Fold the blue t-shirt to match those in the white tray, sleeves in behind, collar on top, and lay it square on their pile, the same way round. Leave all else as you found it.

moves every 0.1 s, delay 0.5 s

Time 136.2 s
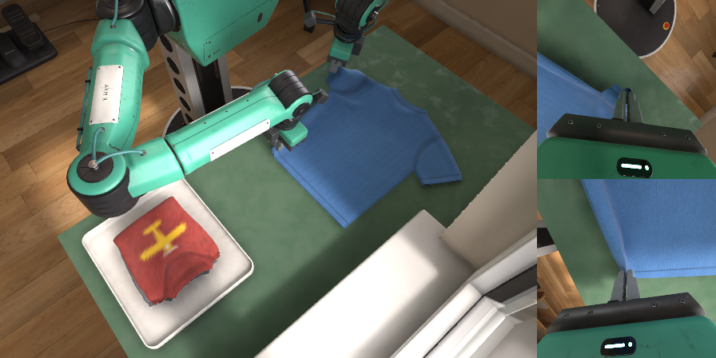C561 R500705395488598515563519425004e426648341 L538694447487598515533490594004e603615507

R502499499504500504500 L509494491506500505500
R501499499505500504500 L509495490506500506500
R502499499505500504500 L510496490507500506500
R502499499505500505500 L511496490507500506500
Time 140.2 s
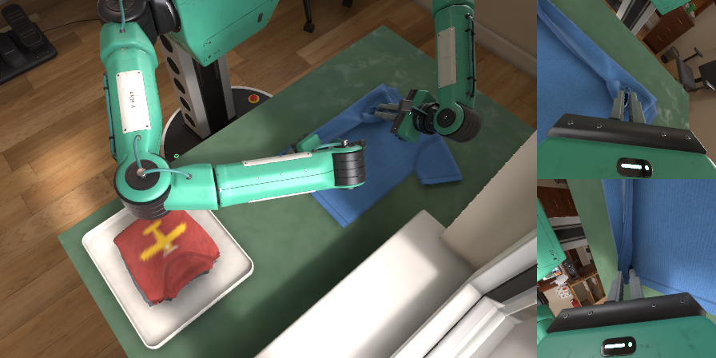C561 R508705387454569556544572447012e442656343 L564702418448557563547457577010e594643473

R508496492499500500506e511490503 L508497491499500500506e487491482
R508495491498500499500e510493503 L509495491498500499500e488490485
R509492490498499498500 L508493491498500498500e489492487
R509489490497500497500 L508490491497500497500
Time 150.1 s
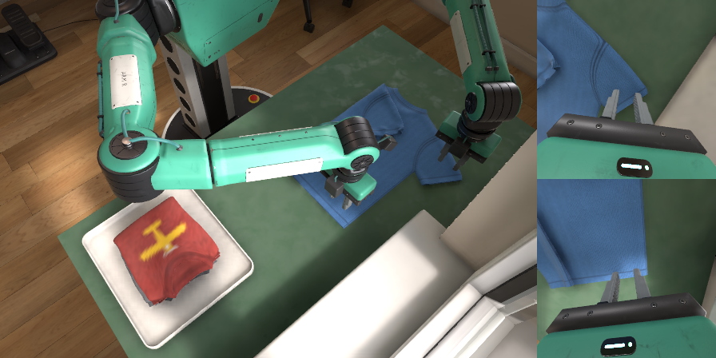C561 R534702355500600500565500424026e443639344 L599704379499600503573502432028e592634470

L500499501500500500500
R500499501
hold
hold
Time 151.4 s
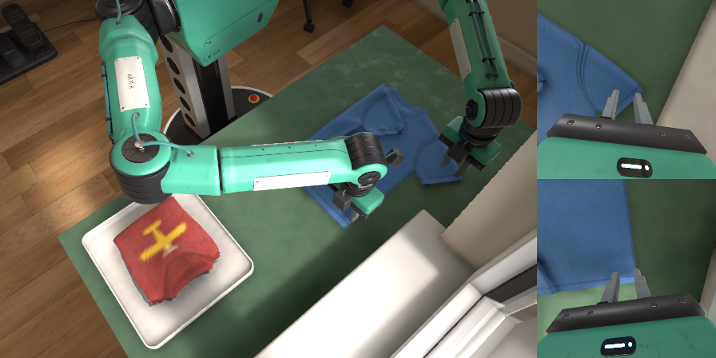C561 R538708351500600500564500423026e445642344 L601708378500600500564500423028e592637470

R499503501 L500503501
hold
hold
R500503500500500500503
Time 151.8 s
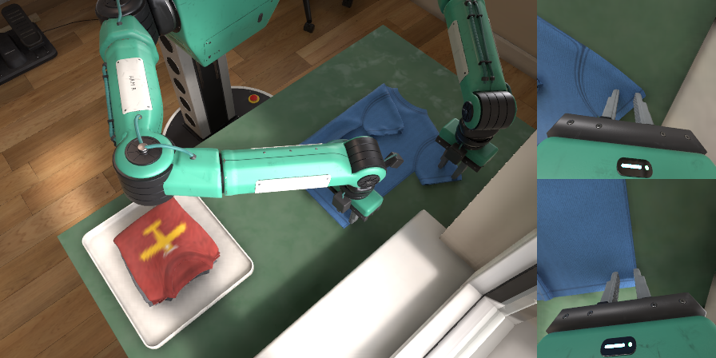C561 R538710351500600500564500423026e446643344 L601710378500600500564500423028e593638471

R499503501500500500497 L500503501500500500497
R498502502 L499503502
R498502502500500500496 L498502503500500500495
R498502502 L498502503
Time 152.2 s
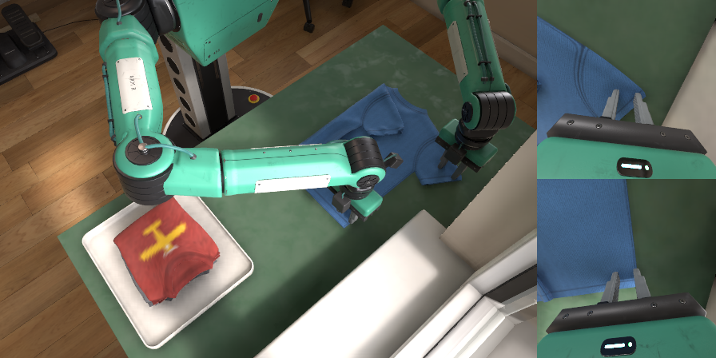C561 R538711351500600500564500423026e446643344 L601711378500600499564500423028e592638470

R498502502500500500495 L498503503501500500496
R498503503 L498502504
R498502503500500500496 L498502503500500500496
R497502503 L498502503
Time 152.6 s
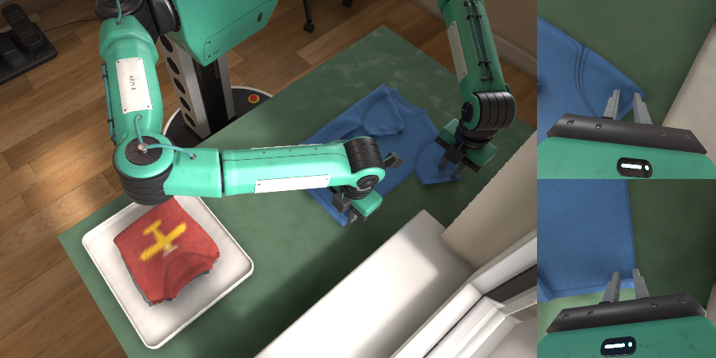C561 R538711352500600500564500423021e446643344 L600711379500600499564500423020e593638471

R497502502500500500497 L498503503500500500497
R497502503 L498502504
R497503502500500500497 L498502504501500500497
R497502503 L497503503
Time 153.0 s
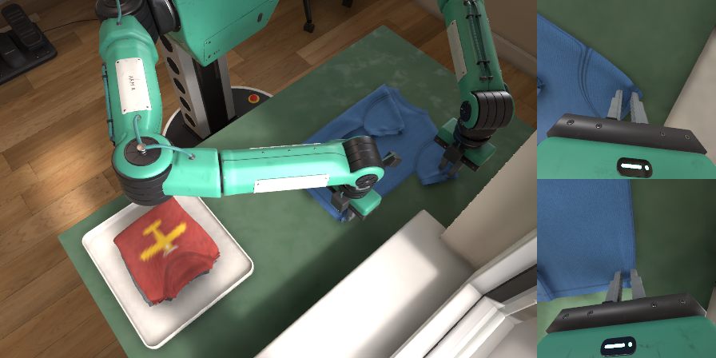C561 R537711352500600500564500423013e445643344 L600711379500600500564500423012e593638472

hold
L498502502
hold
R499503501
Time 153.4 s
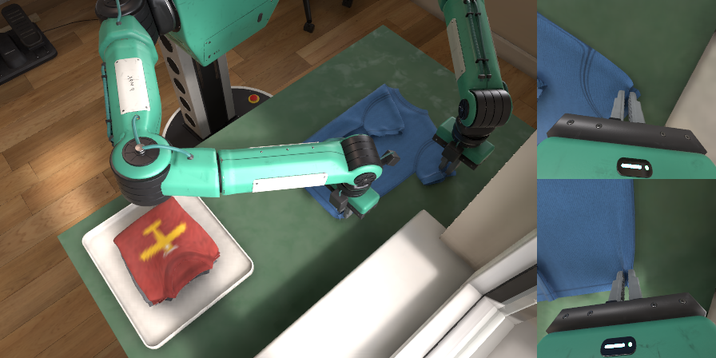C561 R537710353500600500564500423004e444643344 L599711380500600499564499423003e594638473

L499503502
R499502501
hold
hold
L499502502
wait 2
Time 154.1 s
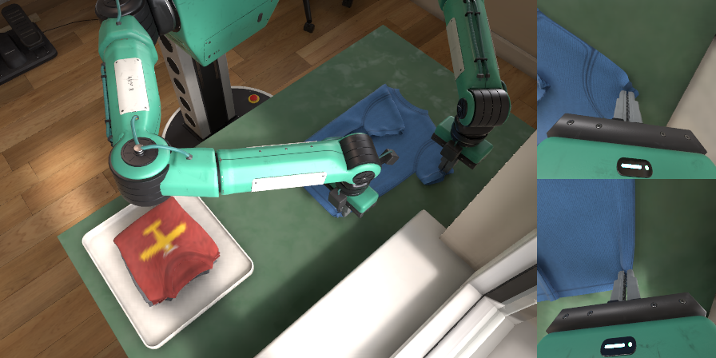C561 R536710354501600500564500423004e444643344 L599711381500600500564500423003e594638473

L499503501
hold
R499503501
hold
L499502501
R499502501
hold
L499503502
hold
R499503501 L499502501
hold
R499502501
hold
L499503501
hold
R499503501
L499502501
hold
R499502501
L499503501
hold
hold
L499502501
R499503501
hold
R499502501
L499503501
hold
hold
R499503501
hold
L499502501
R499502501
L499503501
hold
R499503501
L499502501
hold
R499502501
L499503501
hold
hold
R499503501 L499502501
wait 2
R499502501499500500500 L499498502499500499500
R499501501498500499500 L498494502498500499500
R498499501498500498500 L498490503498500498500
R498498501498500498500 L498487503498500498500
R499497501497500498500 L497486504497500498500
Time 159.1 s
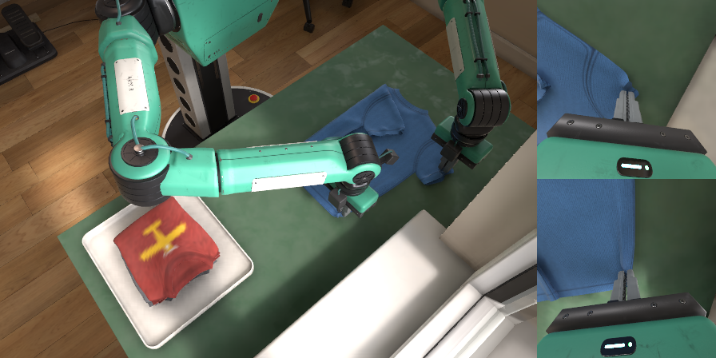C561 R536710354501600500564500423004e444643344 L599711381500600500564500423003e594638473

R499496502497500497500 L496486504497500498500
R499496502497500497500 L496485505497500498500
R499496501497500497500 L495486505497500497500
R499496501496500497500 L495486506497500497500
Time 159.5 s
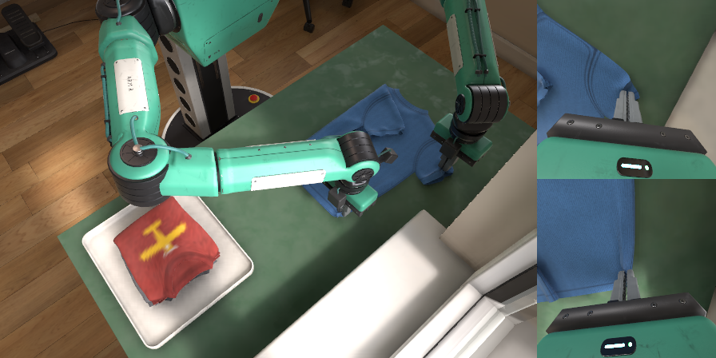C561 R536710354502600498564497423004e443643343 L599708381503600498564497423003e595635475

R498495502496500497500 L495487507497500497500e502489509
R498495502496500497500 L494487507496500497500
R499496502496500497500 L493487508496500497500
R499497502496500497500 L492489510496500497500
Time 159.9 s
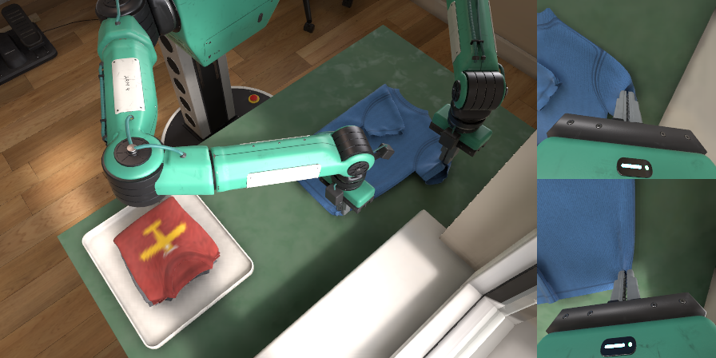C561 R536709354506600493564491423004e441642343 L597702383506600493564491424003e597631480

R498497503496500496500 L491489510495500496500
R497497503495500495500 L490490512495500495500
R497496503494500495500 L487490514495500495500
R497496504494500495500 L486490516495500496500
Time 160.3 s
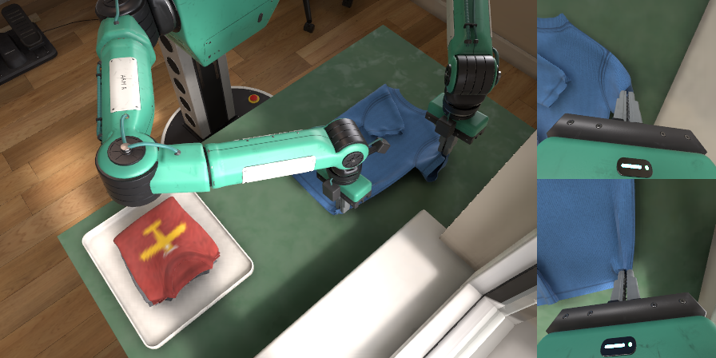C561 R535707354510599487563484424003e439641343 L595697385510599488563484424002e599626485

R497497504494500495500 L486492517495500496500e503491517
R497498503495500495500 L487494516495500496500e502491515
R497498503495500495500 L486496516495500495500
R496499504494500496500 L486499516495500495500
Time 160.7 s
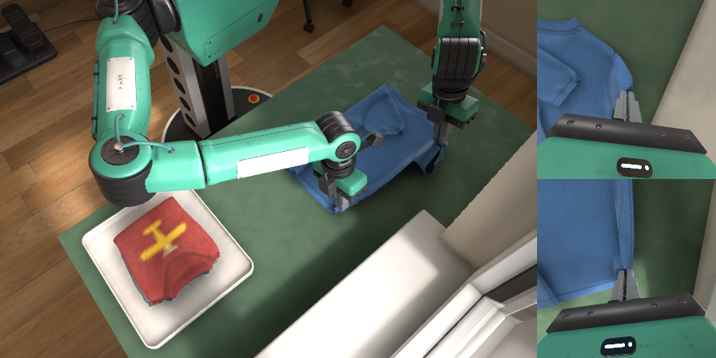C561 R535707355516597480562475426003e436640342 L591692390517597480562474426002e601623492

R497499504494500496500 L486501515495500496500
R498499504495500495500 L487502515495500496500
R497499504495500495500 L488504515495500496500
R497499503495500496500 L488506514496500496500
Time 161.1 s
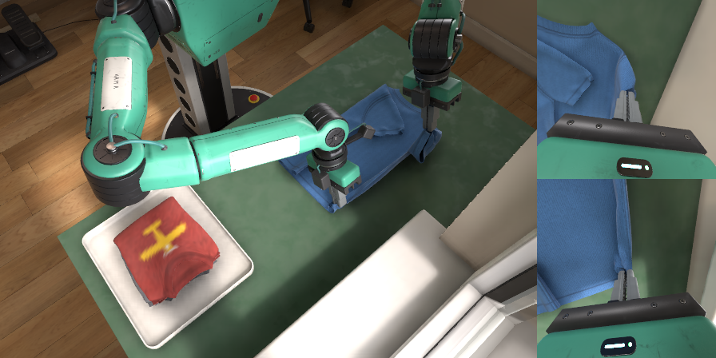C561 R534706356523593473560464428003e434640342 L586689397523594473560465429002e602619500

R497499503495500496500 L488507513496500496500
R497500503496500496500 L489507512496500496500
R497499503496500496500 L491507511496500496500e501502503
R497499503495500496500e500499500 L492507510496500496500e501502502
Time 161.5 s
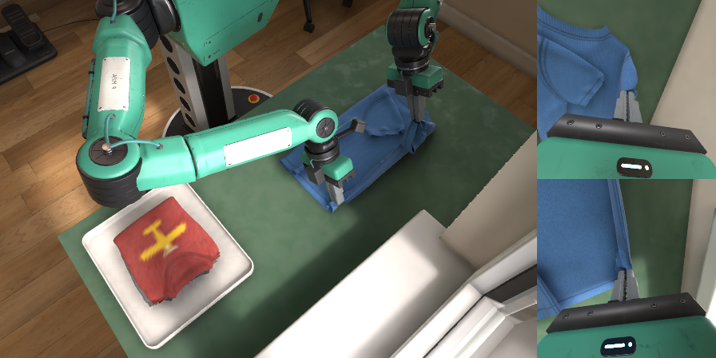C561 R533706358529589465557454432003e432640342 L580690403529589465558455432002e603618505

R497500503495500496500 L492507509496500497500
R498500503496500496500 L493508508496500497500
R498500503496500497500 L494508507496500497500
R498500503496500497500 L494509506497500497500
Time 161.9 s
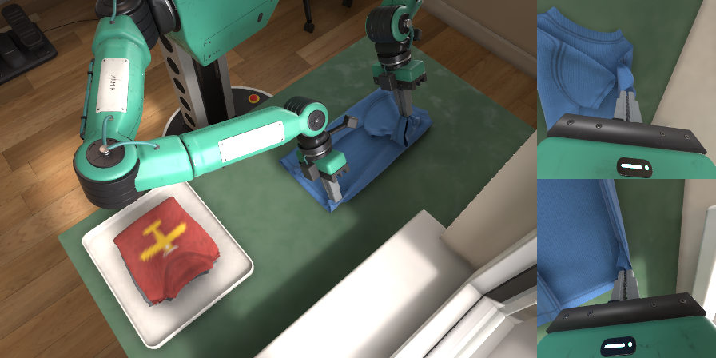C561 R532705359534584459554446435003e431641341 L576693409534585460555447435002e604620507

R498500503497500497500 L495509506497500497500
R498500502497500497500 L495508506497500497500
R498500502497500497500 L496508505497500497500
R498500502497500497500 L496508504497500498500
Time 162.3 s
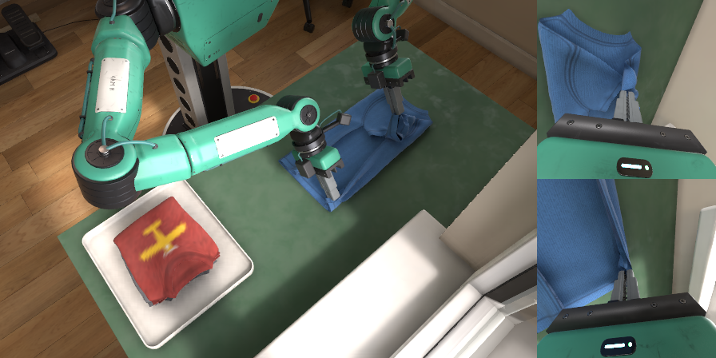C561 R531706360539579453551439439003e430641341 L573697412538581454552441438002e605622508

R498500502497500498500 L496508504498500498500
R498499502497500498500 L497507503498500498500
R499499502498500498500 L498506503498500498500
R499500501499500499500 L498503502
